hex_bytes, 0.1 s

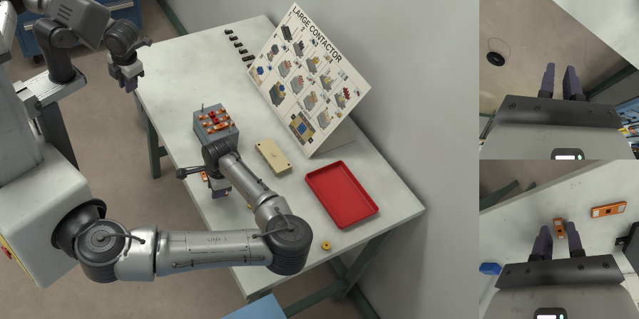R 38 1150 728, 1 100 0, -33 0 94, 27. L -235 1013 989, 0 100 0, 74 0 -67, 18. Base. Camera 1188, 7 81 59, 100 -9 0

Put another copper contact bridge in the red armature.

8067F580A800800800B55800800800800800800CF5800800800
